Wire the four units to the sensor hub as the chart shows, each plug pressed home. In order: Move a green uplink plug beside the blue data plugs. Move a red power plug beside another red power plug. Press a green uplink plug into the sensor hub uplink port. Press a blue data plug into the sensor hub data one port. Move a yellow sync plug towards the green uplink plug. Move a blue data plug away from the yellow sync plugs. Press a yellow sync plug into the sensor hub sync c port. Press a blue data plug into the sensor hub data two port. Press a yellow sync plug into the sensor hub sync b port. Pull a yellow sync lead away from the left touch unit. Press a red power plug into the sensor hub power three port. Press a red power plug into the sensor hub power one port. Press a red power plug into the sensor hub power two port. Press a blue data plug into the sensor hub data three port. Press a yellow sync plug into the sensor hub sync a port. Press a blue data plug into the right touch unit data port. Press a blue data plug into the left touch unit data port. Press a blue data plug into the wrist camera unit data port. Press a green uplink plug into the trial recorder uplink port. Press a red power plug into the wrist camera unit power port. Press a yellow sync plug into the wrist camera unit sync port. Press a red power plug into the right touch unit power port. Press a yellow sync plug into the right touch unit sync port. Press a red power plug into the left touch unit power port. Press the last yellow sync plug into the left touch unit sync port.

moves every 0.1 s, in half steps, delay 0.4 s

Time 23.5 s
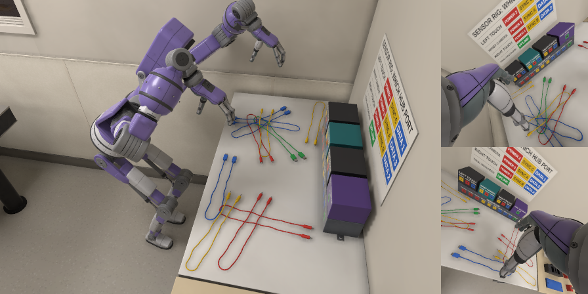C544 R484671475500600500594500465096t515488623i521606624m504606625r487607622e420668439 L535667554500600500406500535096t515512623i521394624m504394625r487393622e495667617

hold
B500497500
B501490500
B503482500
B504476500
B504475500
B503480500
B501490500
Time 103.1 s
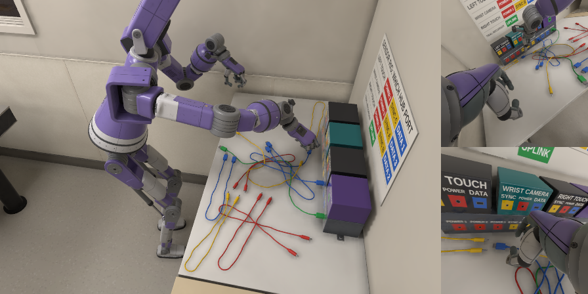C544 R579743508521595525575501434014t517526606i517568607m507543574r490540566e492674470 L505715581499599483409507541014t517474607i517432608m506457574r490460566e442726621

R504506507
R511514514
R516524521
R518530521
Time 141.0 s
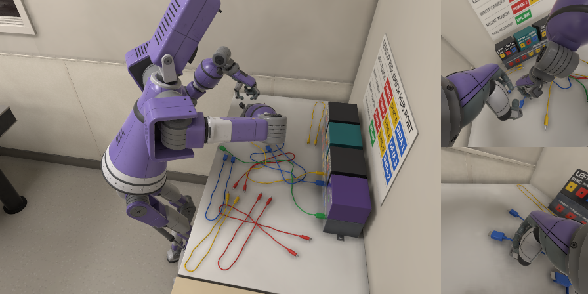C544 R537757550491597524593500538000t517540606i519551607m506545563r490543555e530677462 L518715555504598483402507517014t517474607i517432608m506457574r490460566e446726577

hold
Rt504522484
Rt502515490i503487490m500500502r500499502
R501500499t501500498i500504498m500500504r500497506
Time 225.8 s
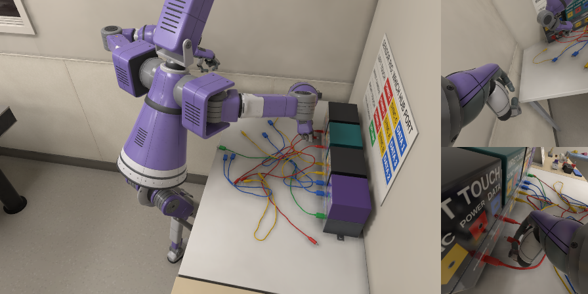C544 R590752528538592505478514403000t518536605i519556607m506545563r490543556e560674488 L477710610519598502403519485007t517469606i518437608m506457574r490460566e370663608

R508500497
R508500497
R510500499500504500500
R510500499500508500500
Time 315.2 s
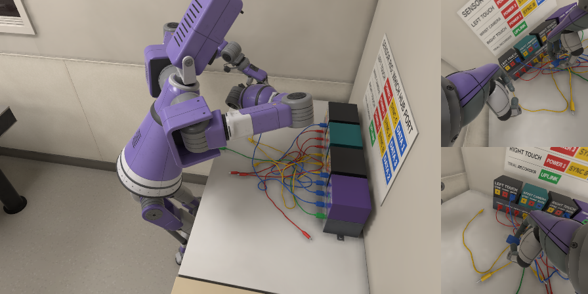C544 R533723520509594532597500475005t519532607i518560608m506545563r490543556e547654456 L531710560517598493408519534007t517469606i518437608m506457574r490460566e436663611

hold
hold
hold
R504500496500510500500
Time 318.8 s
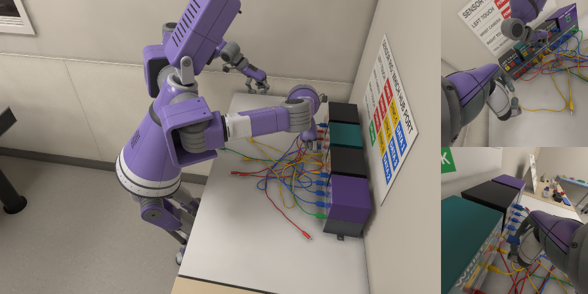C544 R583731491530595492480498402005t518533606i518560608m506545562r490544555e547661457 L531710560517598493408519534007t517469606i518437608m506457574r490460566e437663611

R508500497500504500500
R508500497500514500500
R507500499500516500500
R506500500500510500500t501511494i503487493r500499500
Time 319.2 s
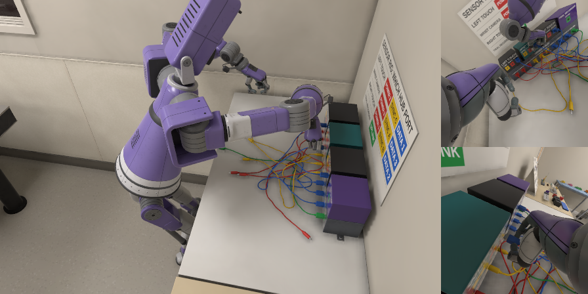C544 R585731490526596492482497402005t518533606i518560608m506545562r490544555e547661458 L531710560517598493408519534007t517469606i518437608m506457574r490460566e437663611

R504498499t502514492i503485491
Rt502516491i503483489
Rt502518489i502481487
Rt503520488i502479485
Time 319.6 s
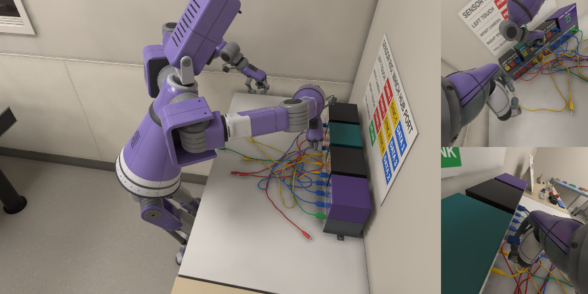C544 R586731490524596490474497404005t517533606i518560608m506545562r490544555e546663460 L531710560517598493408519534007t517469606i518437608m506457574r490460566e436663611

R503500500500502500500t504522486i503477483
R506500497500512500500
R510500496500520500500
R514498494500518500500
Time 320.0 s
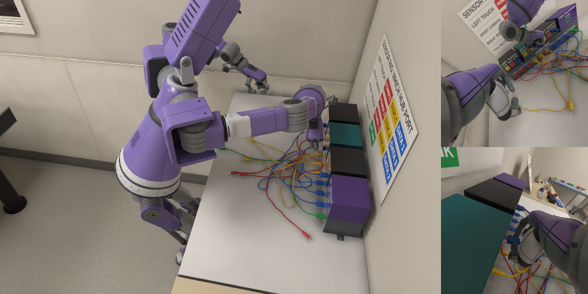C544 R586731490524596490473497404005t516533606i519560609m506545562r490543555e546662460 L531710560517598493408519534007t517469606i518437608m506457574r490460566e437663611

R518498493
R520498491
R521498490500502497500
hold
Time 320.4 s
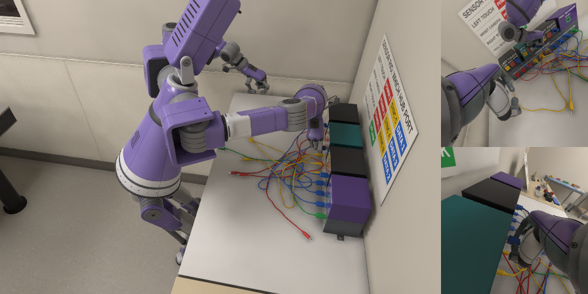C544 R587731490523597488467497406005t516533606i519560609m506545562r490543555e546664462 L531710560517598493408519534007t517469606i518437608m506457574r490460566e436663611

R516500493
Rt508522485
hold
hold
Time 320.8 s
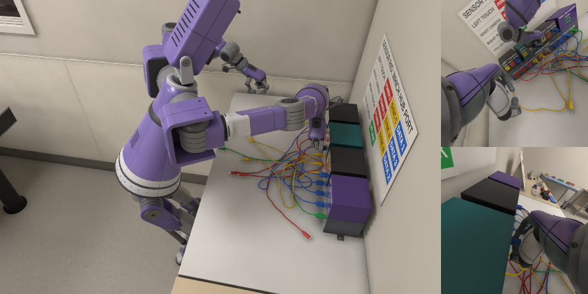C544 R588731489523597488463497407004t514533606i519560609m506545562r490543555e545665464 L531710560517598493408519534007t517469606i518437608m506457574r490460566e436663611

R503500497t507518489i503480487
R497500497t503507497i501492496
R496500499t500499500i499500500
R496498499i499501500
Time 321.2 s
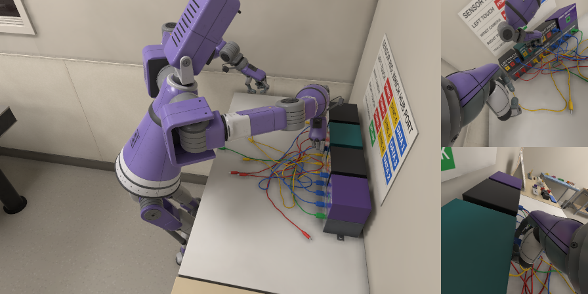C544 R589731489523596487463497407004t514534606i519560609m506545562r490543555e545665464 L531710560517598493408519534007t517469606i518437608m506457574r490460566e437663611

R496492499t499498500i500502500
R494486500499500499500t499497500i500503500
R484472504499500496500t500495500i500506499m500500501r500499501
R470460507500500494500t502495500i499504499m500499505r500499505e504460484
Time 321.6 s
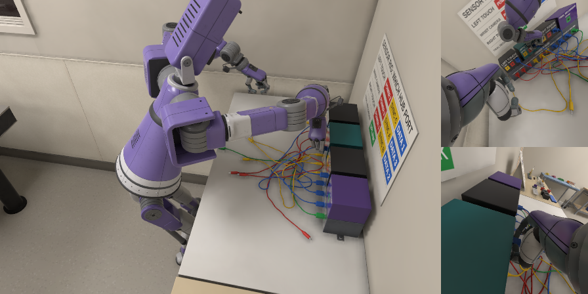C544 R589731489524596487463497407005t514533607i519560609m506545562r490543555e545664463 L531711560517598493408519534007t517469606i518437608m506457574r490460566e437663611

R456452510501500496500t503499500m500499506r500499506e503444483
R448450510501500496500m500500506r500500506e500440486
R446456511501500496500t502502500m500500506r500499505e496442490
R456466510m500500505r500499504
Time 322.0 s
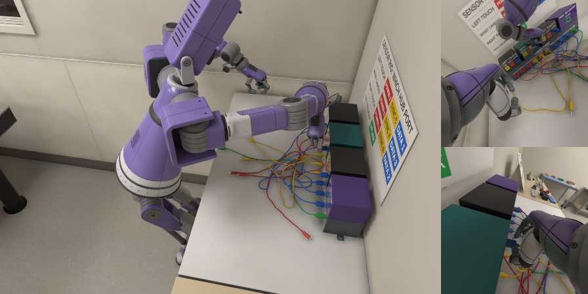C544 R586726490525596487463497407012t513528607i518565609m506545563r490543556e546662462 L531711560517598493408519534007t517469606i518437608m506457574r490460566e437663611

R475484506m500499504r500498503
R490494501m500499503r500499502
hold
hold
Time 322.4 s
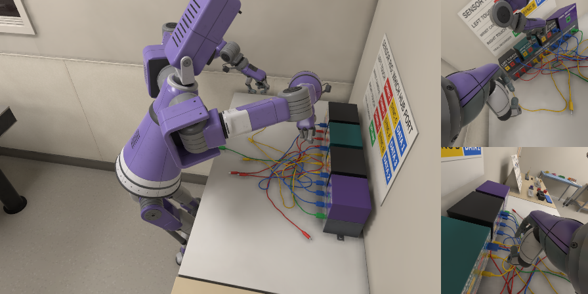C544 R575716492530595488463500407012t517528607i518566608m506544572r490541564e545648458 L531710560517598493408519534007t517469606i518437608m506457574r490460566e436663611

B499500500
B491501500
B477502500
B461504500
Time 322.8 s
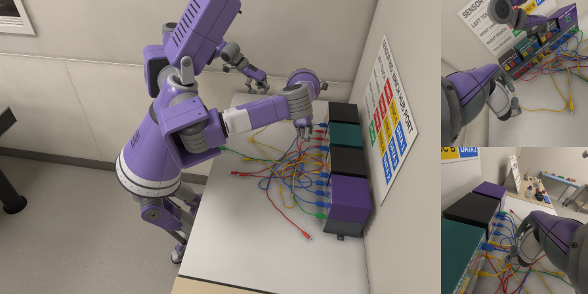C544 R574716492529595488463499407011t517529607i518566608m506543574r490540566e545648458 L531711560517598493408519534007t517469606i518437608m506457574r490460566e437663611

B449505500
B443505499
B445505499
B451505499
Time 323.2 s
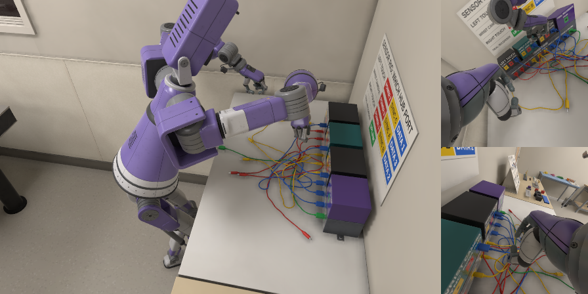C544 R567716491528595488463499407011t517529607i518566608m506543574r490540566e537648457 L524711559517598493408518534007t517469606i518437608m506457574r490460566e429663609

B464504500
B480502500
hold
hold
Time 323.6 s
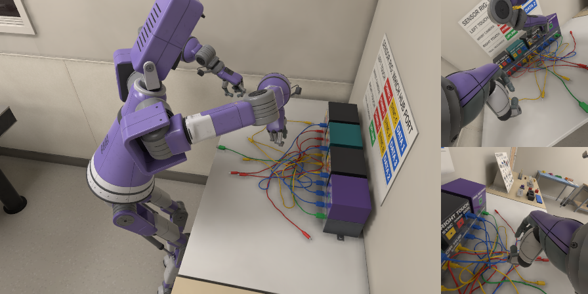C544 R545715486529595488463500407011t517529607i518566608m506543574r490540566e520648452 L503710554518598493408519534007t517469606i518437608m506457574r490460566e411663605

hold
hold
hold
hold
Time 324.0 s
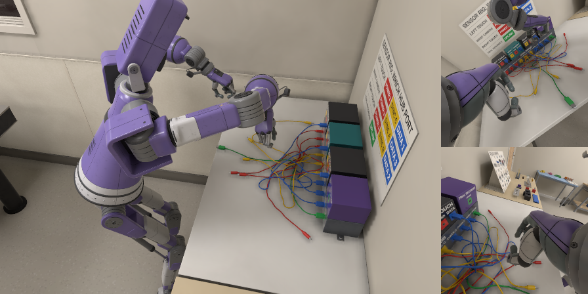C544 R538715484529595488463500407011t517529607i518566608m506543574r490540566e510648450 L495710552518598493408519534007t517469606i518437608m506457574r490460566e401663603

hold
hold
hold
hold
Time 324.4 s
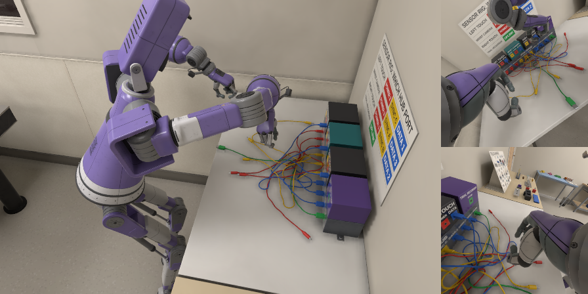C544 R539715484529595488463499407011t517529607i518566608m506543574r490540566e510648450 L496710553517598493408519534007t517469606i518437608m506457574r490460566e402663604

R499500501500486500500t500497500i499501500
R494502503500472500500
R486504509500456500500
R479506516500444500500
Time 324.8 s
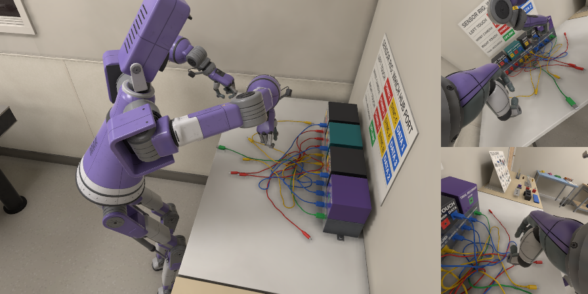C544 R539716484529595488463499407011t517529607i518566608m506543574r490540566e510648450 L496710553517598493408519534007t517469606i518437608m506457574r490460566e402663603

R475508520500438500500
R470508521500434500500
R469510523500434500500
R468508524500434500500
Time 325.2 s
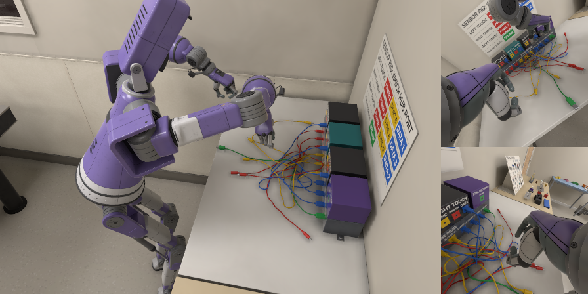C544 R536716486531595496490499400014t517526607i517567608m506543574r490540566e510645448 L496710552517598493408519534007t517469606i518437608m506457574r490460566e402663603

R466510526500436500500
R466508526500436500500
R468508527500436500500e499482482
R468508527501434501500e497482480
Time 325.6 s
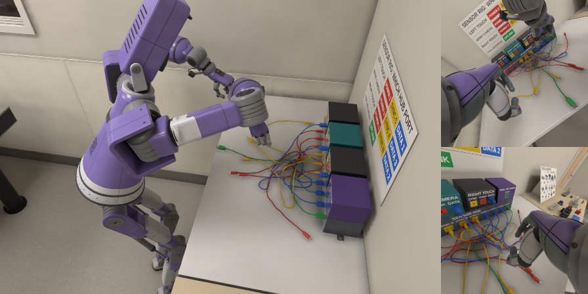C544 R531718491530595509532499405014t517526607i517567608m506543574r490540566e510642445 L496710553517598493408519534007t517469606i518437608m506457574r490460566e401663603

R466508528501434501500e497484480
R466506528503434500500
R466506528501434499500
R468506527500434500500
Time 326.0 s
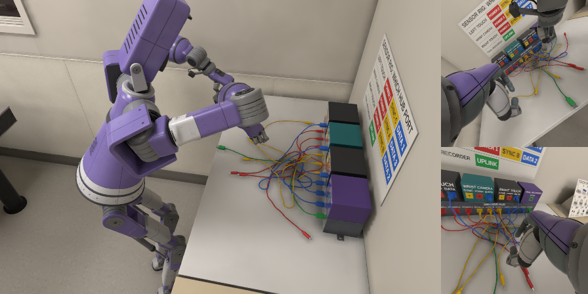C544 R523720498521595523575499434014t517526607i517567608m506543574r490540566e509639442 L496711553517598493408519534007t517469606i518437608m506457574r490460566e402663604

R466506528500434500500
R466506528501434501500
R469506528501434501500e499496467
R469508528501434501500e501510465
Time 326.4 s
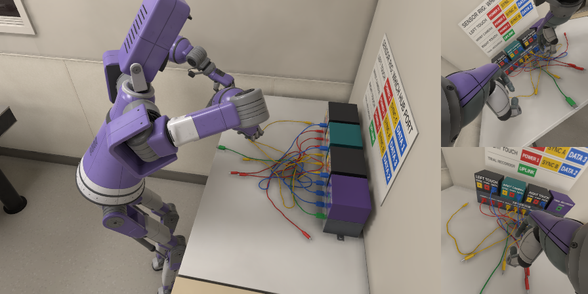C544 R516721503511595530595499470014t517526607i517567608m506543574r490540566e509637438 L496710553517598493408519534007t517469606i518437608m506457574r490460566e401663603

R469512528501434501500e508538455
R469514528501434501500e510550456
R472520528501434501500e508552466
R472526528501436501500e508554475
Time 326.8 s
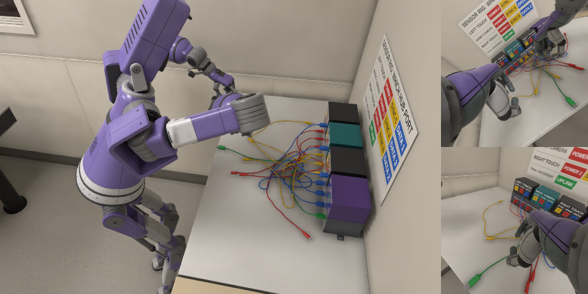C544 R509723509495595531599499517014t517526607i517567608m506543574r490540566e509637432 L496711552517598493408519534007t517469606i518437608m506457574r490460566e402663603

R473540527501436501500e508556489
R476554527501436501500e508546508
R482566521501446501500e507540524
R487572516501458501500e506532537
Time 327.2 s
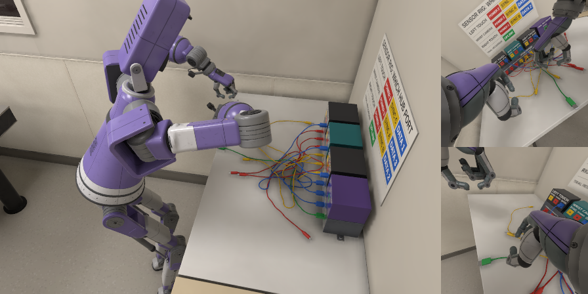C544 R501727516479595524576500565014t517526607i517567608m506543574r490540566e511647424 L496710553517598493408519534007t517469606i518437608m506457574r490460566e401663603

R494562508501472501500e504524533
R499546504500484500500
R500524500
hold
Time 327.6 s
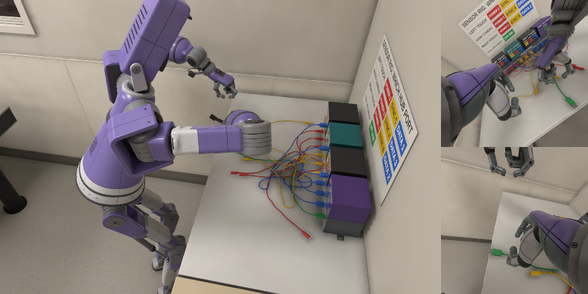C544 R496738520472595515548500588014t517526607i517567608m506543574r490540566e512654426 L496710553517598493408519534007t517469606i518437608m506457574r490460566e401663603

R500500500
hold
hold
R494506503
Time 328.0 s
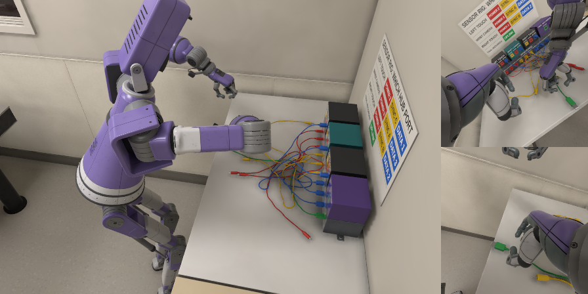C544 R496746520470595512538500592014t517526607i517567608m506543574r490540566e513658431 L496710553517598493408519534007t517469606i518437608m506457574r490460566e402663604

R486514506500498500500
R476524510500496500500e500538503
R475530511500496500500e499552501
R477538509
R483538506501498501500
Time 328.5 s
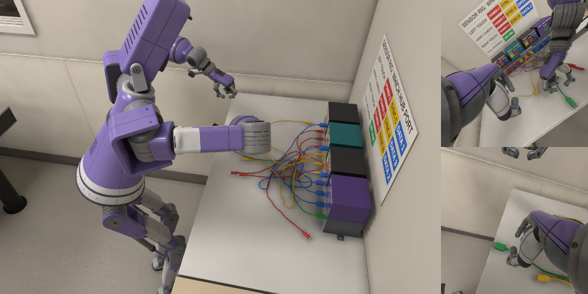C544 R495746520470595513538500592014t517526607i517567608m506543574r490540566e513659431 L496710553517598493408519534007t517469606i518437608m506457574r490460566e402663604

R490534504
R496526501e494532500
R500518500e494526494
R500512500e496520493
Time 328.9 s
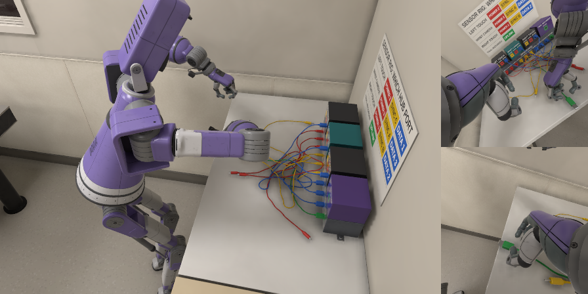C544 R491752522470595511536500593014t517526607i517567608m506543574r490540566e513668432 L496711553517598493408519534007t517469606i518437608m506457574r490460566e402663604

Re499512496
hold
hold
hold
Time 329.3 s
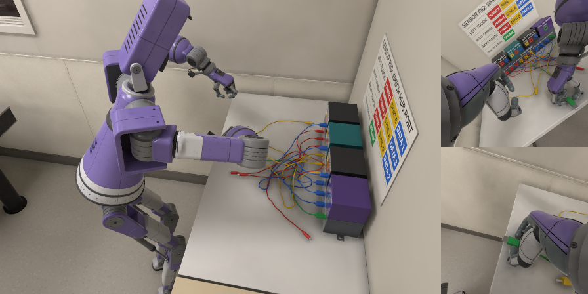C544 R489758523469594512536500593014t517526607i517567608m506543574r490540566e512674432 L496710553517598493408519534007t517469606i518437608m506457574r490460566e401663603

Rt501505500i501494500
hold
Rt500505500
Ri501494500
Ri501494500
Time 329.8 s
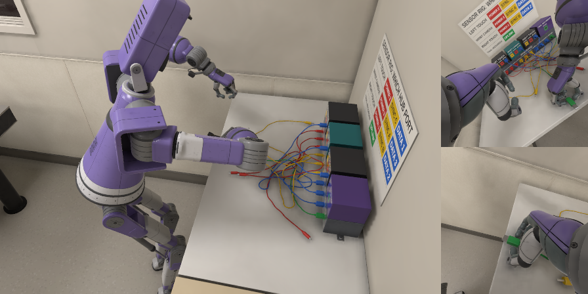C544 R489758523469594512536500593014t517526607i517567608m506543574r490540566e512676431 L496710553517598493408519534007t517469606i518437608m506457574r490460566e402663603

Rt500498499i500499499
Rt501507496i501492495m500500498r500500499
Rt502517491i503485489m500500497r500500497
Rt503523487i505480485
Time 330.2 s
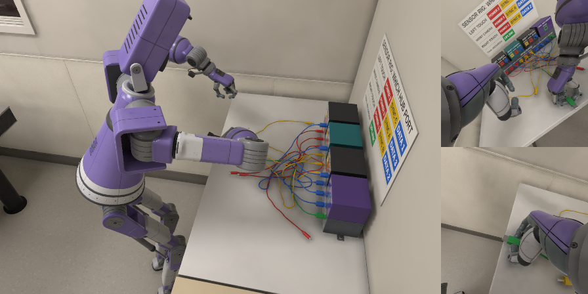C544 R489759523469594512536500593006t518531607i518561608m506543574r490540566e512676431 L496710553517598493408519534007t517469606i518437608m506457574r490460566e401663603

Rt502518490i504483488m500500497r500500497
Rt501513493i503486492m500500497r500500497
Rt499508495i502490494m500500497
Rm500500497r500500497
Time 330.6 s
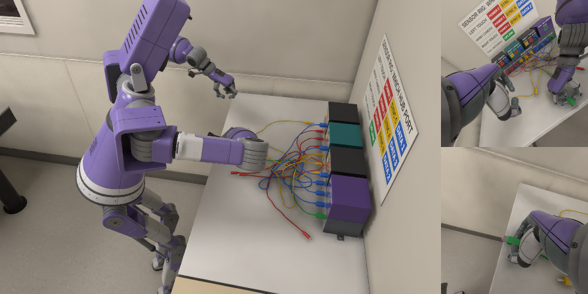C544 R489759523469594512536500593005t518531606i518559608m507543573r490540565e512676431 L496710553517598493408519534007t517469606i518437608m506457574r490460566e402663603

Rm500500497r500501497
R500494500
R500484500m500500497r500501497
R501464499500504500500
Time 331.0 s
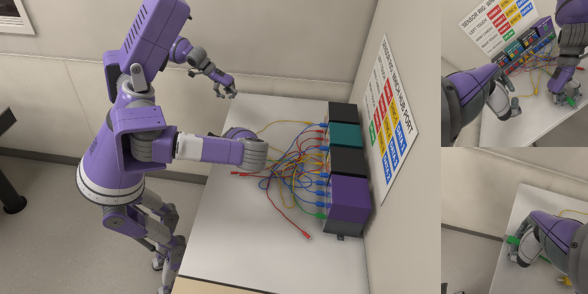C544 R489759523469594512536500593004t519532607i518559608m507543569r490540561e512676431 L496710553517598493408519534007t517469606i518437608m506457574r490460566e402663603

R503438497500508500500
R507414490500518500500m500501498r500501499
R516392479500534500500t499509495i502489493r500502499
R525394460499550501500t499511493i503486491
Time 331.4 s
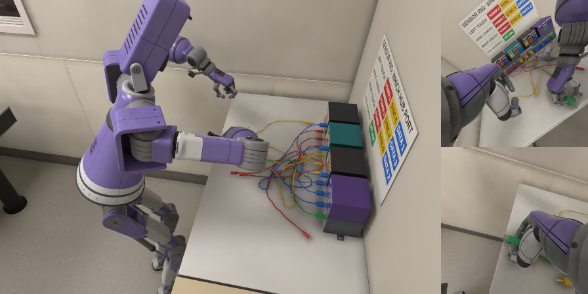C544 R489757523469594512536500593004t519532606i518560608m507544566r490541558e512675431 L496710553517598493408519534007t517469606i518437608m506457574r490460566e402663603

R537412446500560503500t500514492i504484490m500501499e489474429
R545438438501564501500t500516490i504482488e486484435
R549460433500564500500t501518488i505480486
R552474428500566500500t501520487i505479484
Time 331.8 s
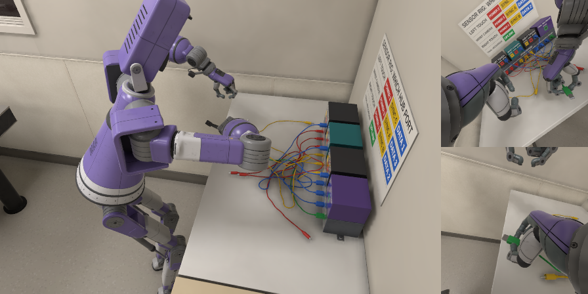C544 R491741521471594516548500588005t519532606i518560608m507544563r490542556e512668424 L496710553517598493408519534007t517469606i518437608m506457574r490460566e401663603

R554484426501566501500
R556490424501566501500
R556496424500566500500
R556500424500566500500e487500473
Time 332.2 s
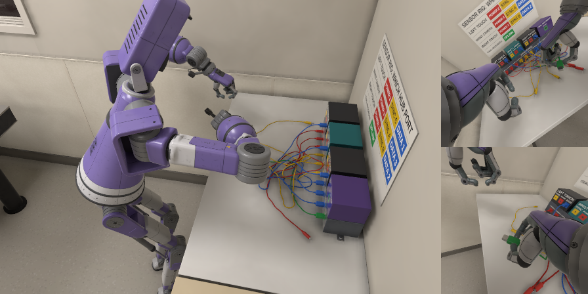C544 R501725507482594529585500553005t519532606i518560608m507545562r490543555e508664407 L496711553517598493408519534007t517469606i518437608m506457574r490460566e401663603

R556500424500566500500
R556500424500566500500
R558502422499568501500
R559502424500568500500
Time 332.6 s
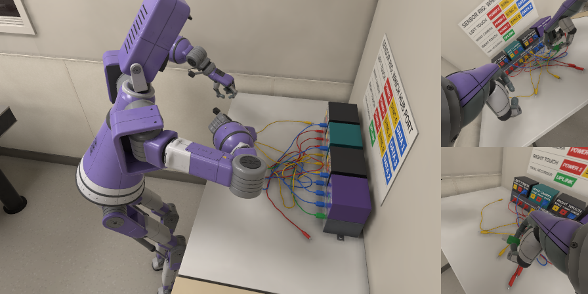C544 R512723493495593535599500515005t519533607i518560608m507545562r490543555e505666400 L496710552517598493408519534007t517469606i518437608m506457574r490460566e401663603

R558504425500566500500
R558504425499566499500
R558504425499566499500
R558504428499566499500e503498506
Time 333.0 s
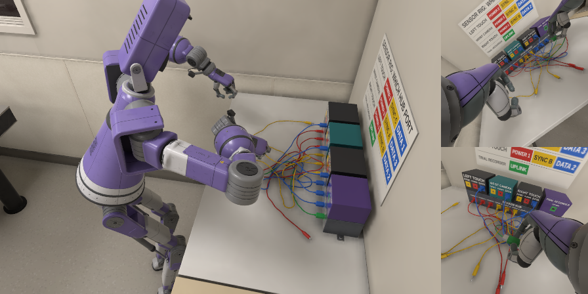C544 R524722477511593535595501468005t519533607i518560608m507545562r490543555e503666395 L496710553517598493408519534007t517469606i518437608m506457574r490460566e401663603

R558506428500568500500
R562506429499566499500
R562510429499566499500
R564510433500564497500e513492521
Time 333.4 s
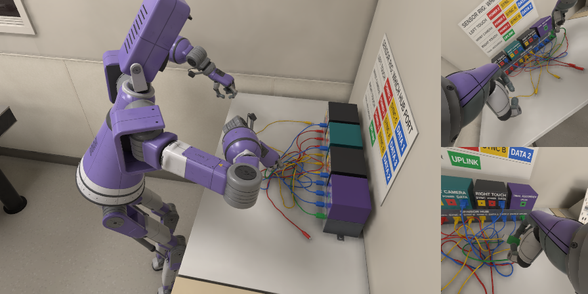C544 R536723461526593526570501428005t519533607i518560608m507545562r490543555e502667394 L496710553517598493408519534007t517469606i518437608m506457574r490460566e401663603

R565514438500562497500e516490527
R564516448499554499500
R555520459499544499500
R545520472499532499500
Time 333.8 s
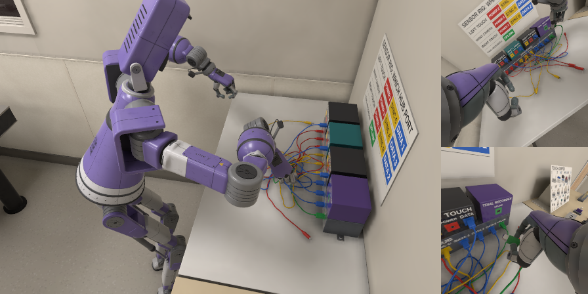C544 R549724446536593511528500404005t519533607i518560608m507545562r490543555e503668396 L496711553517598493408519534007t517469606i518437608m506457574r490460566e402663603

R531518483499520499500
R518510493500510500500
R507504499501504499500
Rt499516489i504481487
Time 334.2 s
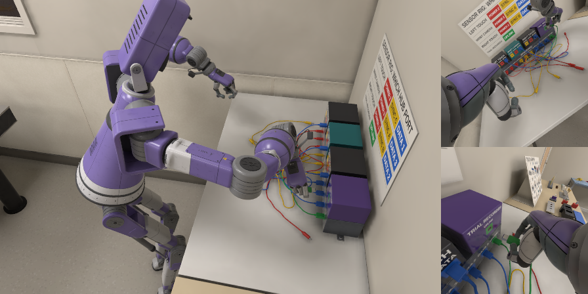C544 R563728433538592494485500401005t519533607i518560608m507545562r490543555e507669404 L496710553517598493408519534007t517469606i518437608m506457574r490460566e402663604

Rt499512492i503485490m500500499r500501499
R500500500t498507495i502489494
R504500499499498501500
R511500497497498506500r500499500
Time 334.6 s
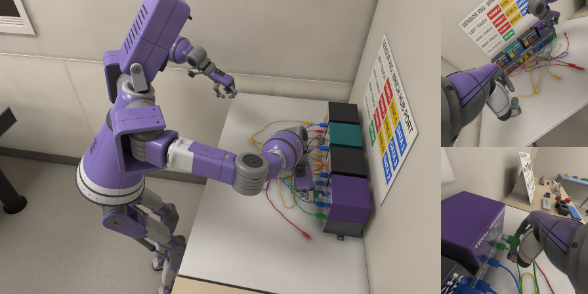C544 R567730431538592492478500402005t519533607i518560608m507545562r490543555e508669406 L496710553517598493408519534007t517469606i518437608m506457574r490460566e402663603

R516500496496496507500
R518500496496494507500
R517500494497496506500
R513500496
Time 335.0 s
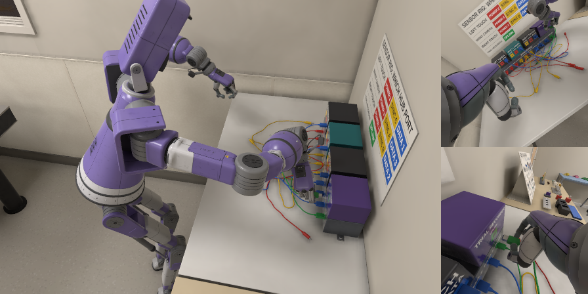C544 R567730431538592492479500402005t518533606i518560608m507545562r490544555e508669406 L496710553517598493408519534007t517469606i518437608m506457574r490460566e402663603

R508500497
R507500499
R510500499
R508500497
